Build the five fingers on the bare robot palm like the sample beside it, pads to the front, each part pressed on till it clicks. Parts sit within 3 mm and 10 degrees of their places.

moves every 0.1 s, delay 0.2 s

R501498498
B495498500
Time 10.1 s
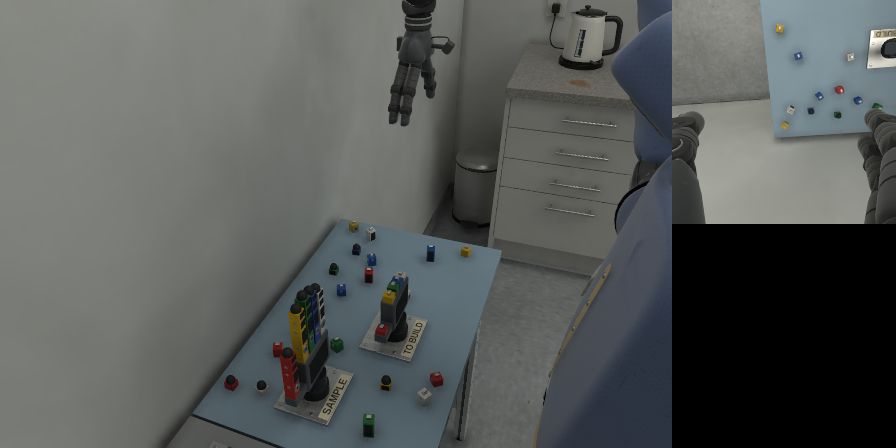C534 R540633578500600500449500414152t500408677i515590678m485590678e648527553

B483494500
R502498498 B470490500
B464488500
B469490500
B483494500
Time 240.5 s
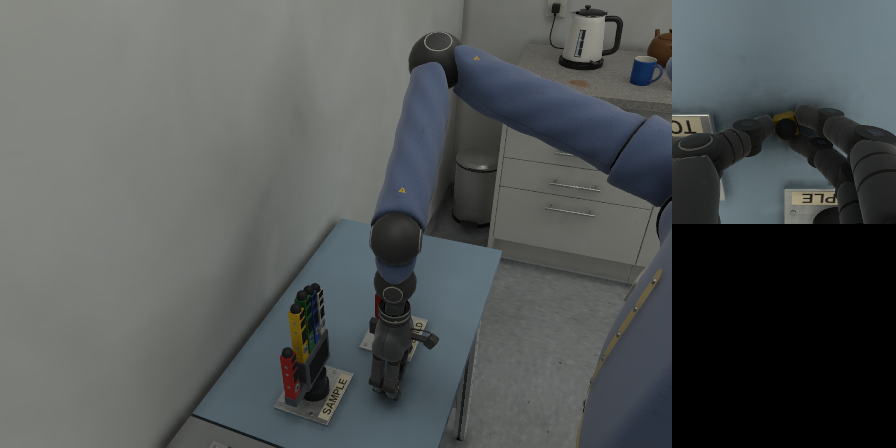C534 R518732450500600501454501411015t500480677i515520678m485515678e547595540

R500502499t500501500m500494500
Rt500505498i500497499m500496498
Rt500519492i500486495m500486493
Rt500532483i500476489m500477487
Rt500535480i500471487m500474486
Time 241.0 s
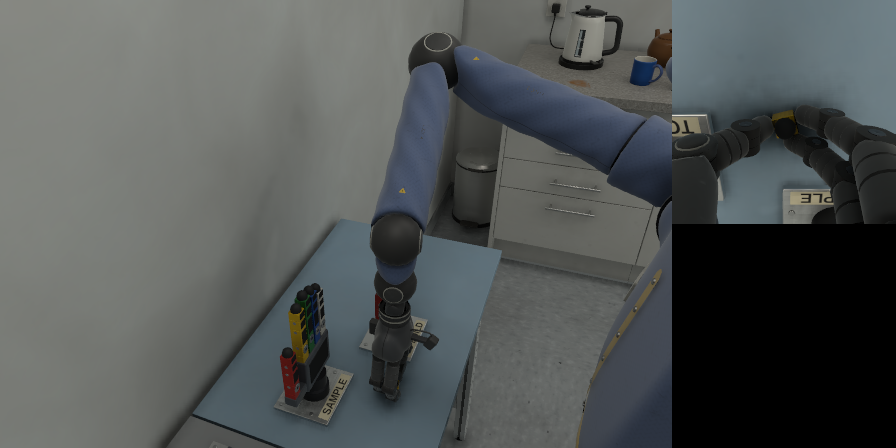C534 R518732450500600500454500411014t500479677i515520678m485511679e547596540

Rt500533481i500470486m500479489
R501498499i500468486m500488495
R500493498i500465484m500500501e502492500
R500480498t500530483i500464483
R500465498t500530483i500462481m500498500
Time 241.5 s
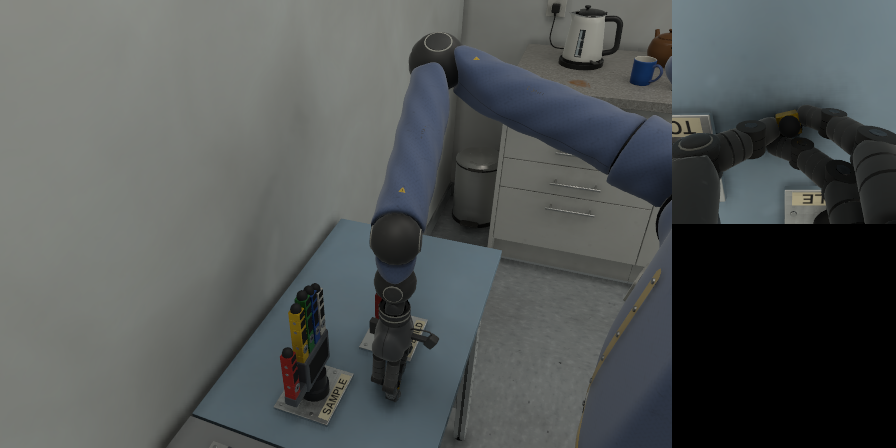C534 R518732450500600500454500411000t500486674i515522678m485494670e547596541

R501454498
R501449499e518465504
R500448501500498499500i500461480m500498500e520463503
R499448502500495499500e522464504
R499449508500488498500i500460480m500500501e526467508
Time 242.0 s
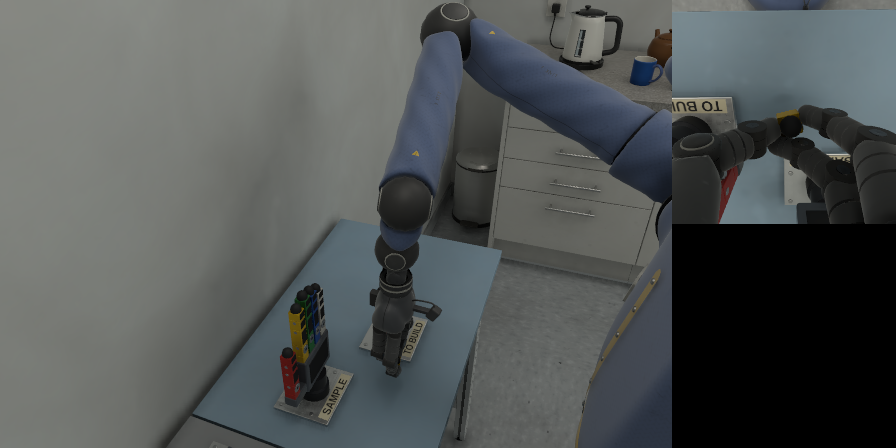C534 R518711450500600500455500411000t500487674i515522678m485494671e553582541

R499449515500479497500e531467511
R498448522499471496500e536468513
R497448526498466496500e537469512
R497449527497464496500i500460479m500501502e536471510
R497450526497463496500e533472506
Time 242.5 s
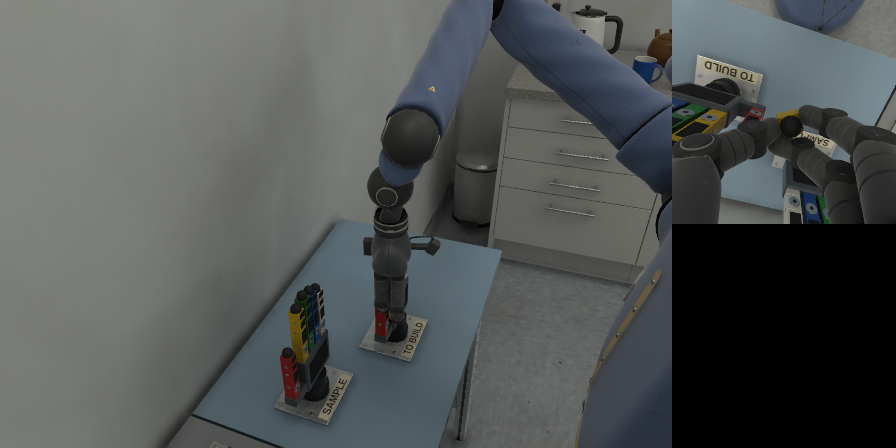C534 R517683458503600499489499401000t500487674i515522678m485495671e568562544

R496460527497463496500i500459478m500502502e528478504
R496472527497463497500e522483502
R497489524497466497500e517482496
R498503521497471498500m500503503e511483493
R498508514498480499500e504492496
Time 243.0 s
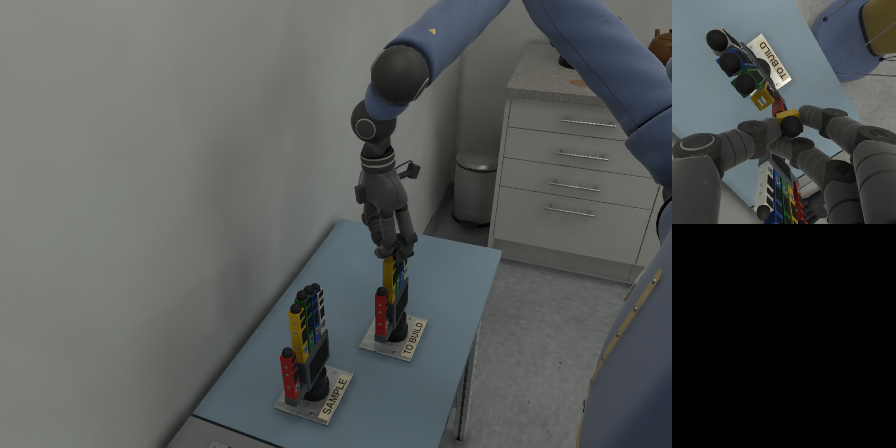C534 R516663473510599496553491416000t500487674i515522678m485495672e585549548

R499507507499489499500
R500505502500495500500i500458477m500505503
hold
hold
hold
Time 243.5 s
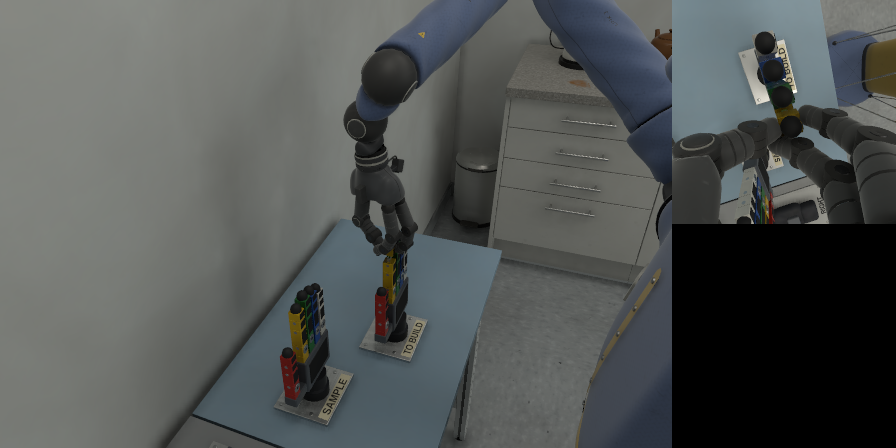C534 R515667479513599496573488433000t500487674i515522678m485494672e588545546

Ri500458476m500506504
hold
R500501499500500499500
R500505499500498498500
R500507499500497498500i500457475m500507504
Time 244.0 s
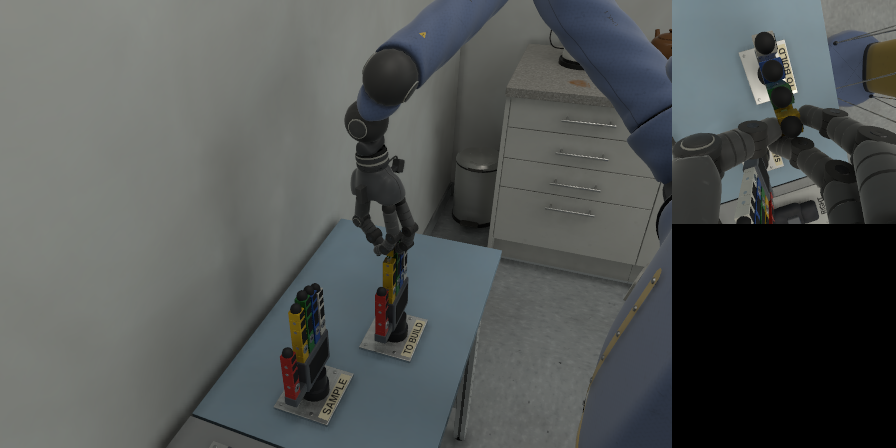C534 R516667479513599496573488433000t500487674i515523678m485495672e588545546

R500507499
R500506499m500508505
R501505499
R501504498
R501504498i500456474m500509505
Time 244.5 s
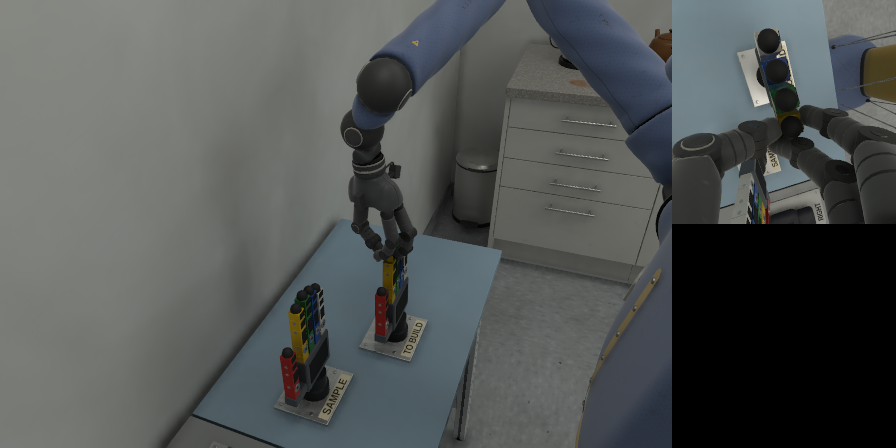C534 R515670480515599496575486435000t500487674i515523678m485495672e585546546

hold
R501502499
Ri500457475
R501504499
R501508499
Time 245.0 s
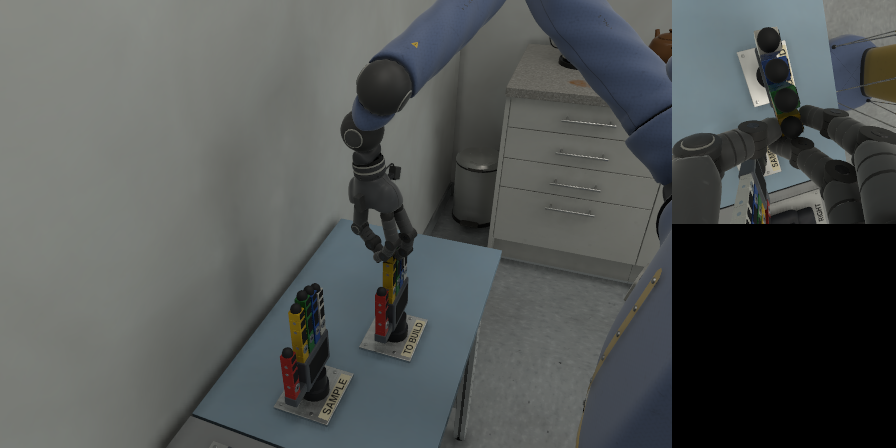C534 R515671479515599496575486435000t500488674i515523678m485495672e585547546

R501511499
R501510499i500467487m500488492e496505501
hold
R501509498
hold
